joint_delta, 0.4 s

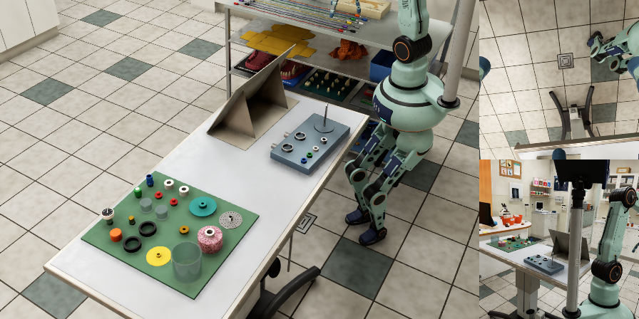R joints 79 5 106 8 68 -171, 93 -397 252, 0 0 -100, 0 100 0, 142, tips 0 -82 147, 71 41 147, -71 41 147. Torso joints 282. Base. Camera 1314 1544 1225, -26 -72 -64, -94 35 0

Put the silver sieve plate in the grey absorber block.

R500502498499500500500 B497530470
